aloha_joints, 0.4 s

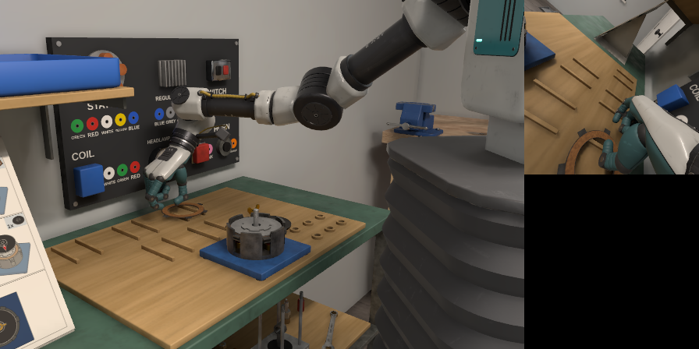R joints 33 41 50 71 -78 -75, 483 -505 39, 2 2 -100, 71 71 3, 19, tips 17 23 107, 17 70 108, 7 44 74, -10 40 66, -21 38 59. Torso joints 437. Base. Camera 397 515 405, -12 -95 -27, -99 12 1
[0.568, 0.722, 0.869, 1.234, -1.356, -1.301, 0.20, 0.017, 0.023, 0.107, 0.017, 0.070, 0.108, 0.007, 0.044, 0.074, -0.010, 0.040, 0.066, -0.021, 0.038, 0.059, 0.437, 0.000, 0.000, 0.000]

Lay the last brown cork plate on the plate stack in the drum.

[0.636, 0.699, 0.734, 1.213, -1.339, -1.378, 0.20, 0.017, 0.023, 0.107, 0.017, 0.070, 0.108, 0.007, 0.044, 0.074, -0.010, 0.040, 0.066, -0.021, 0.039, 0.059, 0.437, 0.000, 0.000, 0.000]
